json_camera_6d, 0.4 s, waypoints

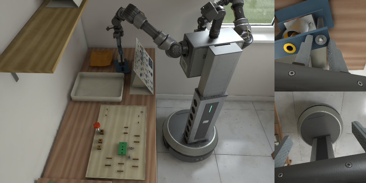R 537 -431 1847, 2 68 73, 98 -16 12, 110. L -155 -420 1819, 2 68 73, 32 -70 64, 28. Base. Camera 2063, -2 -68 -73
{"right": {"position": [0.537, -0.431, 1.847], "rotation": [-0.198, -0.714, 0.672, 0.980, -0.159, 0.120], "gripper": 0.110}, "left": {"position": [-0.155, -0.420, 1.819], "rotation": [-0.948, -0.216, 0.232, 0.316, -0.701, 0.640], "gripper": 0.028}, "base": [0.000, 0.000, 0.000]}

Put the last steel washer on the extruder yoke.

{"right": {"position": [0.537, -0.431, 1.847], "rotation": [-0.197, -0.714, 0.671, 0.980, -0.159, 0.119], "gripper": 0.110}, "left": {"position": [-0.162, -0.434, 1.789], "rotation": [-0.948, -0.217, 0.231, 0.316, -0.700, 0.640], "gripper": 0.032}, "base": [0.000, 0.000, 0.000]}
